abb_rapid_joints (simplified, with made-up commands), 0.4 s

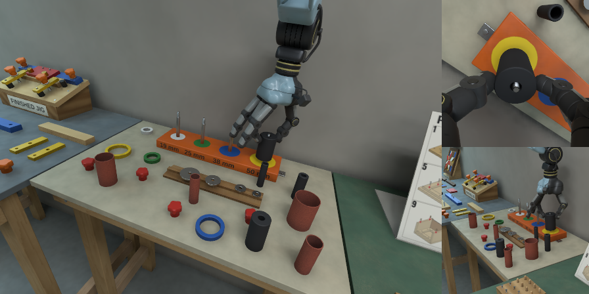R joints 57 49 26 86 -24 51 -137, 634 -488 115, -1 2 -100, -40 92 3, 43, tips 0 -34 176, 30 98 175, 0 32 178, -30 98 175. Torso joints 570. Camera 49 -370 384, 87 2 -49, 9 -99 12
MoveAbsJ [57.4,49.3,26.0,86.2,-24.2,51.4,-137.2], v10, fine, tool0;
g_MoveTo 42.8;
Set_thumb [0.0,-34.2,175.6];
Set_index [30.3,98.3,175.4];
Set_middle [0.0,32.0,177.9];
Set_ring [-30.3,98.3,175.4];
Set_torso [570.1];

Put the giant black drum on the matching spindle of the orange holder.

MoveAbsJ [57.2,50.0,25.7,86.3,-24.6,50.5,-137.0], v30, fine, tool0;
g_MoveTo 48.6;
Set_thumb [0.0,-37.8,175.8];
Set_index [30.3,98.2,175.4];
Set_middle [0.0,35.9,178.0];
Set_ring [-30.3,98.2,175.4];
